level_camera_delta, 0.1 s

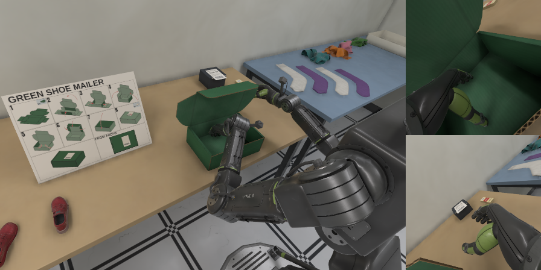R 298 602 1022, -88 38 30, 33 1 94, 66, tips 15 6 124, 21 88 126, 4 87 125, -12 88 122, -27 90 109. L 172 721 772, -1 100 1, 29 1 -96, 96, tips 15 12 123, 21 -106 124, 4 -106 125, -12 -107 122, -28 -103 103. Base. Camera 1516, 8 66 75, 99 -12 0

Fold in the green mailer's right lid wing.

R496501478500505500500t500500500i500499499m500499500r500500500l500500500 L501507497497500499500t499500500i500500500m501502502r500501500l500498499 B500500500
